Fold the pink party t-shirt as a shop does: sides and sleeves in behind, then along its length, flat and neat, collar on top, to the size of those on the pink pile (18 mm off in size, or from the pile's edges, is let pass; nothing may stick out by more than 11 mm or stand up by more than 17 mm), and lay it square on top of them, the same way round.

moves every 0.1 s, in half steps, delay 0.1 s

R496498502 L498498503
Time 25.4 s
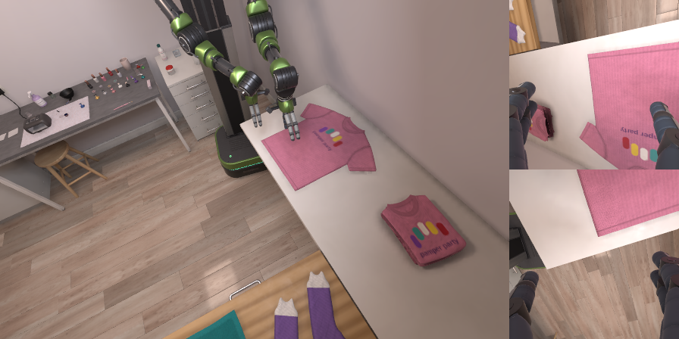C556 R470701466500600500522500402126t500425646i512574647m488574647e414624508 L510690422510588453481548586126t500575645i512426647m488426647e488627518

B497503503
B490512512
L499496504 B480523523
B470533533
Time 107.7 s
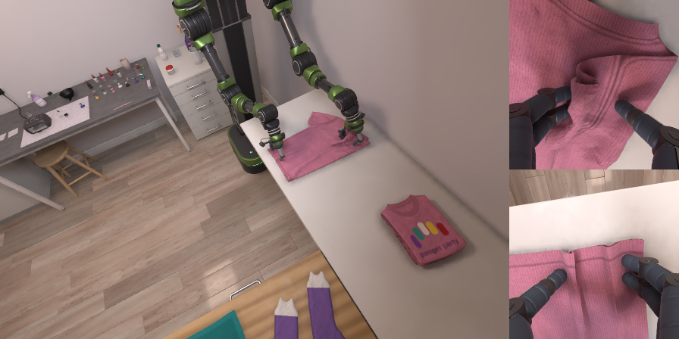C556 R493746436500600500461500592063t500460646i512539647m488540647e436712519 L585745445500600500566500425047t500533645i512469646m488468646e538691537

R497500500t500498500i500502500m500502500 L498502503t500511500i500489500m500490500
Rt500490501i500510501m500509501 Lt500519500i500481500m500481500
Rt500483500i500517500m500516500 Lt500525500i500475500m500475500
Rt500484500i500517500m500517500 L498500503t500520500i500479500m500479500
Rt500487499i500514499m500514499 L496500505
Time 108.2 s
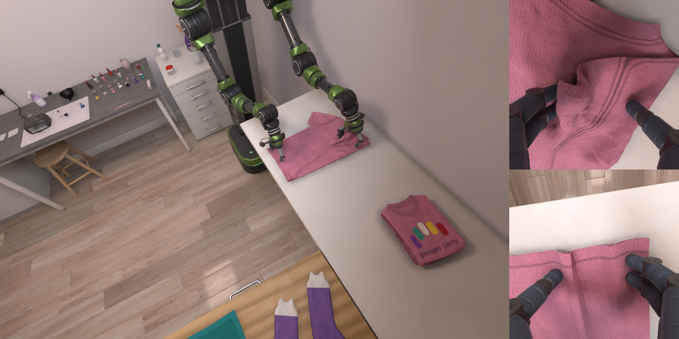C556 R493746436500600500461500592078t500451646i512547647m488547647e436712519 L585745445500600500566500425081t500550646i512452647m488452647e538691537

Rt500491499i500510499m500510499 L494498505
Ri500507499m500507499 L492498507
Rt500495499 L492498507
Rt500504500i500497500m500497500 L493498510
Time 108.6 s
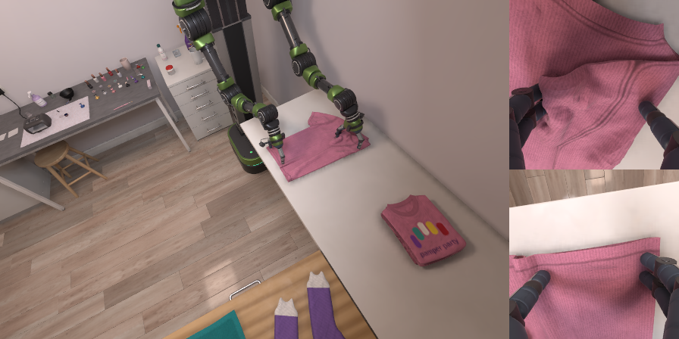C556 R493746436500600500461500592103t500440646i512560647m488560647e436712519 L585745445500600500566500425105t500561645i512440647m488440647e537692538

Rt500514501i500488501m500489501 L494498508
Rt500524501i500481502m500481502 L494498508
Rt500523500i500482501m500482501 L494498508
Rt500513499m500487500 L493498510
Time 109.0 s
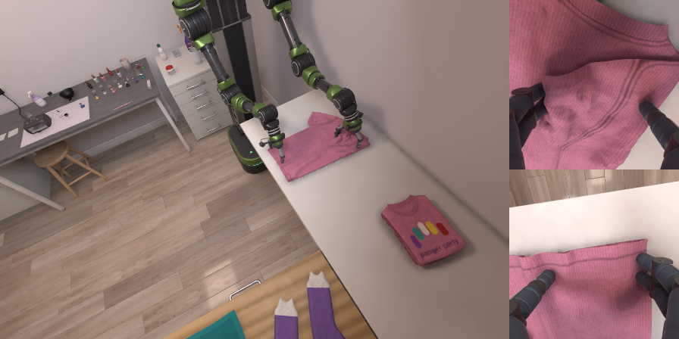C556 R493746436500600500461500592093t500446646i512556647m488556647e436712519 L584745447500600500566500425105t500562645i512439647m488440647e537693539

Rt500508498i500489498m500489498 L492498507
Rt500505499i500491499m500490499 L492498507
Ri500492499 L492498507
R499500502t500503500i500495500m500495500 L494498508
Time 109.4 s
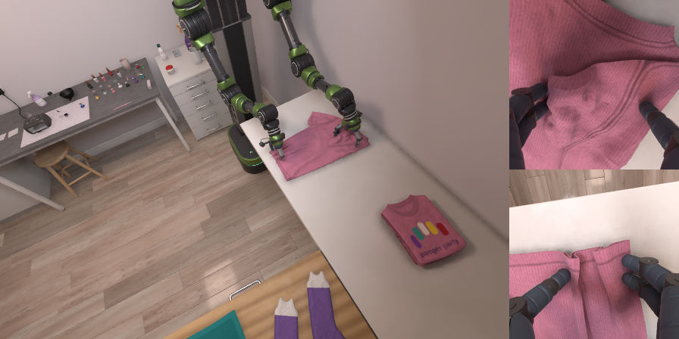C556 R493746436500600501461499592056t500465645i512538646m488538646e436712519 L583745448500600500566500425105t500562645i512439647m488439647e536694540

Ri500496500m500496500 L494498508
L494498508
L491498508
L492498507
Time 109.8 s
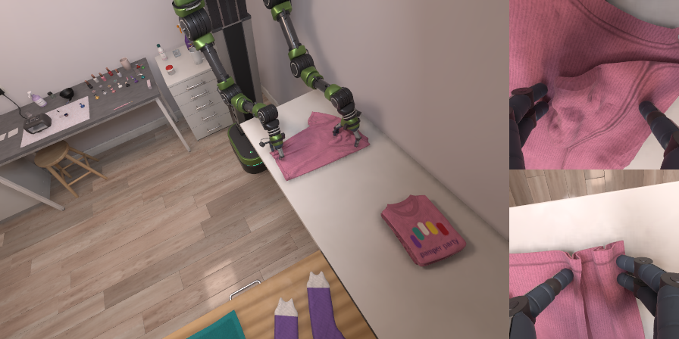C556 R493746436500600500461500592049t500467645i512533646m488534646e436712519 L582745449500600500566500425105t500562645i512439647m488439647e535696541

L492498507
L494498508
hold
L495498506
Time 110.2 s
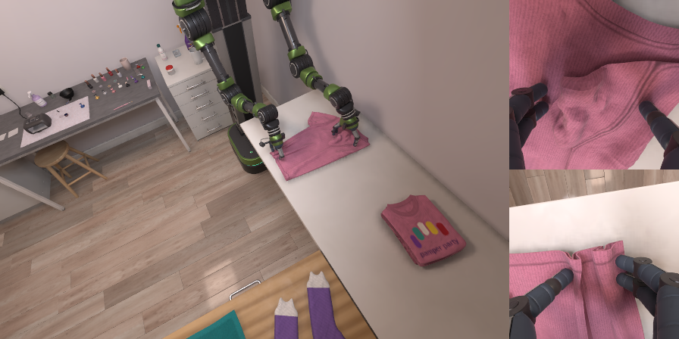C556 R493746436500600501461499592048t500467645i512533646m488533646e436712519 L581745450500600500566500425105t500562645i512439647m488439647e534697542

hold
hold
hold
Rt500499500m500500501
Rt500490503i500509502m500509502
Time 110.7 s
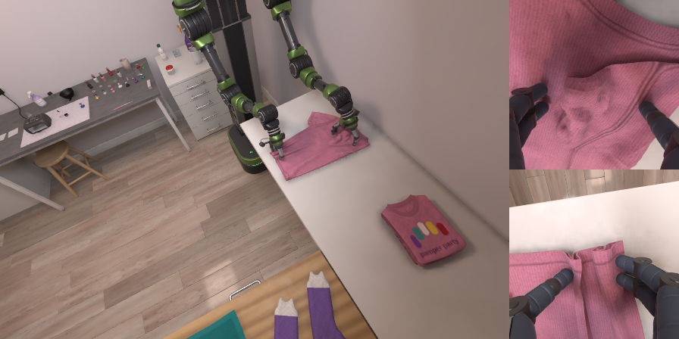C556 R493746436500600500461499592048t500467645i512533646m488533646e436712519 L581745450500600500566500425105t500562645i512439647m488439647e534698543

Rt500474504i500526503m500526503
Rt500461500i500539500m500539500
Rt500466497i500535497m500535497
Rt500474494i500527494m500527494
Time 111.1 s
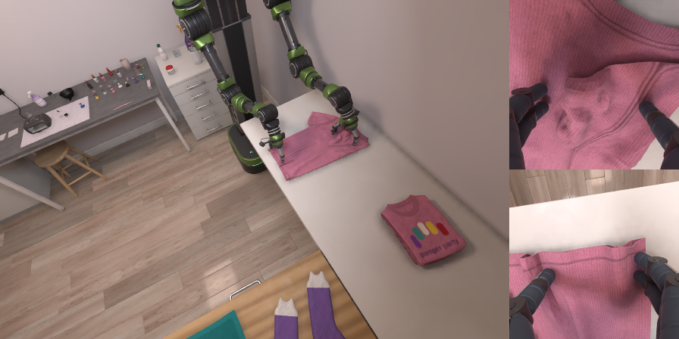C556 R493746436500600500461500592107t500438648i512562649m488561650e436711519 L581745451500600500566500425105t500562645i512439647m488439647e534698543

Rt500483494i500512497
Ri500501500m500502500
Rt500501500m500496501 L499498502
Rt500507503i500495502m500494502
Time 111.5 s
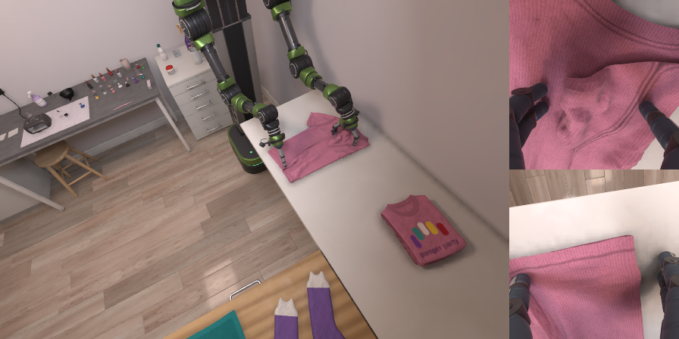C556 R493747436500600500461500592126t500417642i512577646m488579645e436712519 L581745450500600500566500425105t500562645i512439647m488439647e534698543

Ri500498501
Rt500504502
Rt500502501
Rt500502501
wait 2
R499492502 L499492502
R499486502 L499484502
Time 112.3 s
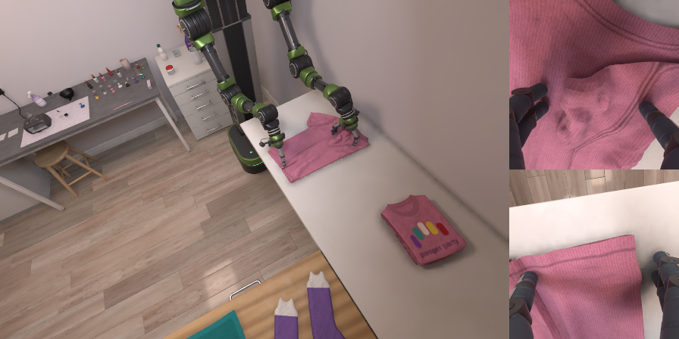C556 R493747436500600500461500592126t500424646i512575647m488574647e436712519 L581745450500600500566500425105t500562645i512439647m488439647e534698543

R499476502t500501500 L497474500
R498468503 L496468502
R496462505 L494460501
R492462507t500499500 L490456503
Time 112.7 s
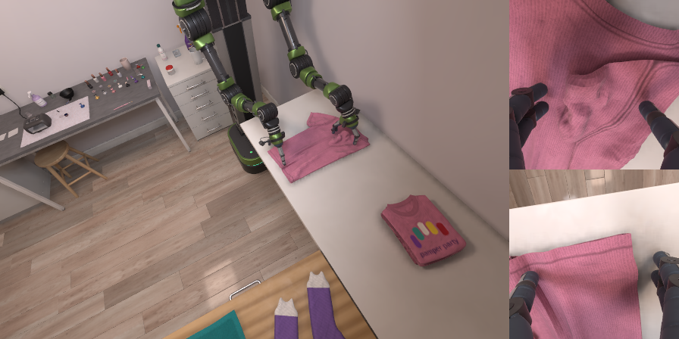C556 R493743436500600500461500592126t500426646i512575647m488574647e436711519 L580742450500600500566500425105t500562645i512439647m488439647e534697542

R486466515 L485458504
R479470522 L478462506
R476478529 L475468506
R476484529 L475474506
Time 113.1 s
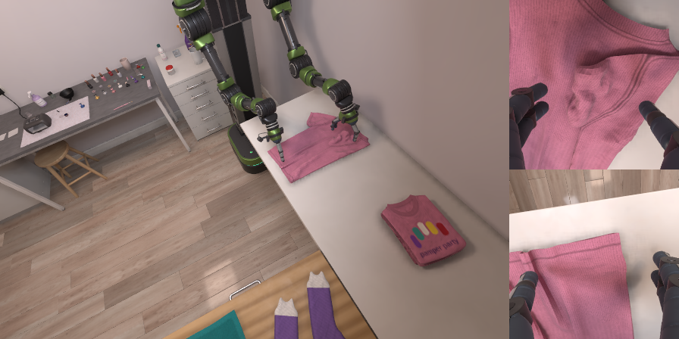C556 R491738438500600500461500592126t500424646i512575647m488574647e436712519 L578735451500600500566500425105t500562645i512439647m488439647e534697542

R479490524 L478482506
R484494518 L482488504
hold
R495498506
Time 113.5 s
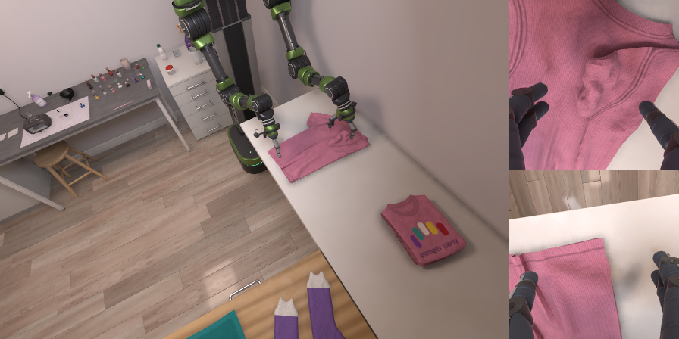C556 R488735442500600500461500592126t500424646i512575647m488574647e433714522 L575732451500600500566500425105t500562645i512439647m488439647e532698543

hold
hold
hold
Li500517501m500517501
Li500525502m500525502
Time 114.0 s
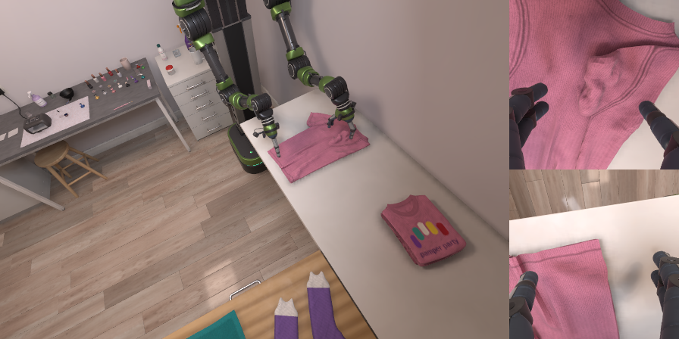C556 R487735443500600500461500592126t500424646i512575647m488574647e433714522 L574732451500600500566500425105t500562645i512439647m488439647e532698543

Li500524501m500525501
Li500517499m500517499
hold
hold
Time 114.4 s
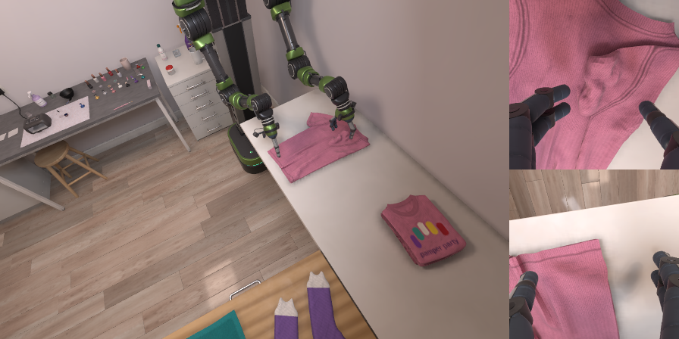C556 R487735443500600500461500592126t500424646i512575647m488574647e433714522 L574732451500600500566500425078t500562645i512466648m488466648e532698543

hold
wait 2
L500504500
L498510499
L500520497
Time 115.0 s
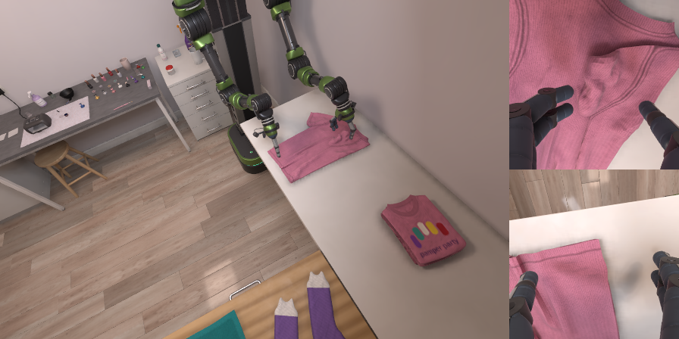C556 R487735443500600500461500592126t500424646i512575647m488574647e433714522 L574732451500600500566500425076t500562645i512468647m488469647e532698543

L499526494
L500534493
L502536491499500502500
L502536494
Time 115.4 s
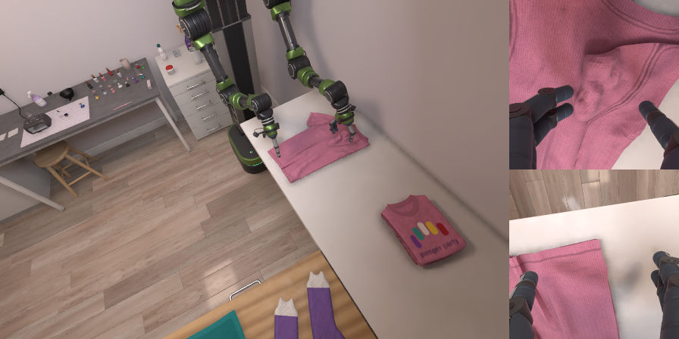C556 R487735443500600500461500592126t500424646i512575647m488574647e433714522 L574737450500600500566500425076t500562645i512468647m488469647e532698542

L502534494
L501528496
L500520497
L498510499
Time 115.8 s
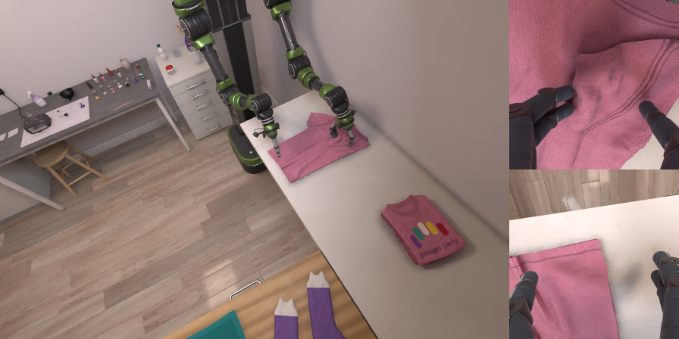C556 R487735443500600500461500592126t500424646i512575647m488574647e433714522 L575743449499600500566501425076t500562645i512468647m488469647e532698542

hold
L499500502
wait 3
L499500502
hold
hold
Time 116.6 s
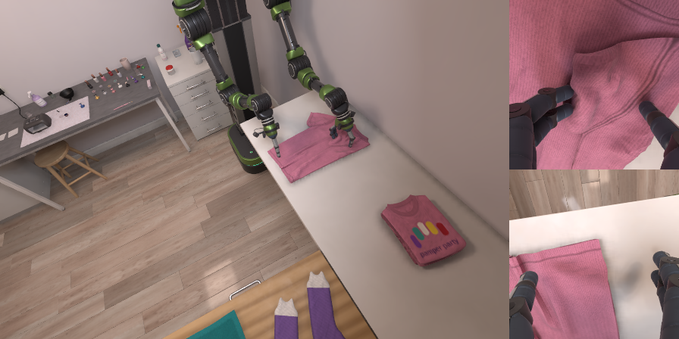C556 R487735443500600500461500592126t500424646i512575647m488574647e433714522 L575744448499600500566500425076t500562645i512468647m488469647e532698542

L499500502
hold
L499500502
L499500502
hold
L499500502
L499500502
hold
L499500502
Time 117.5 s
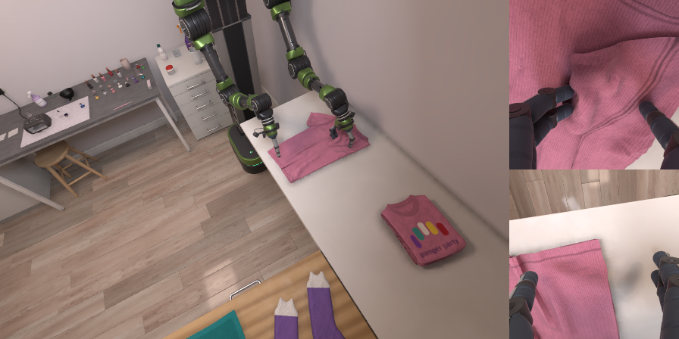C556 R487735443500600500461500592126t500424646i512575647m488574647e433714522 L575745448499600500566500425076t500562645i512468647m488469647e532698542

hold
L499500502
L499500502
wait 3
L500500503
hold
L498502503
hold
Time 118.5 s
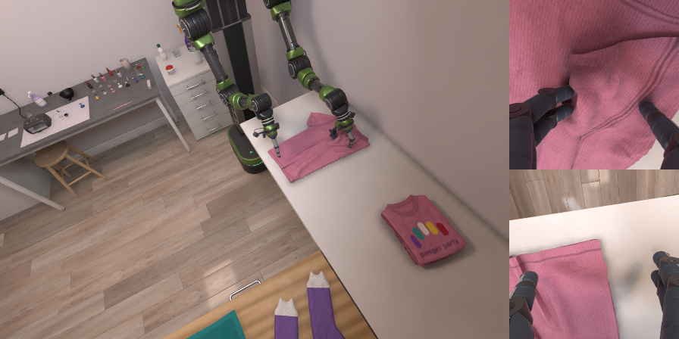C556 R487735443500600500461500592126t500424646i512575647m488574647e433714522 L575745448499600500566500425076t500562645i512468647m488469647e532698542

hold
L499500502
hold
hold
L500502503
hold
hold
L499500502
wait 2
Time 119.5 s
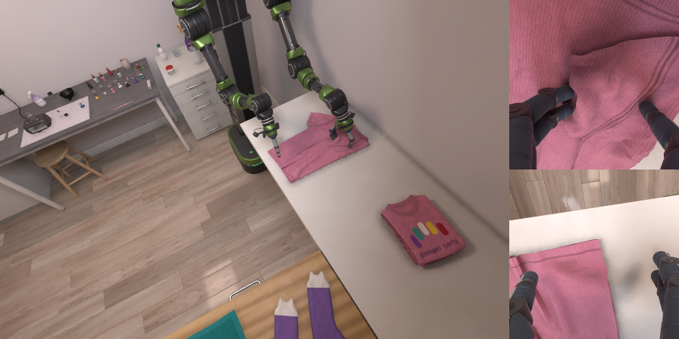C556 R487735443500600500461500592126t500424646i512575647m488574647e433714522 L575746448499600500566500425076t500562645i512469647m488469647e532698542

hold
Li500479500m500479500
Li500475500m500477500
Li500477500
Li500484499
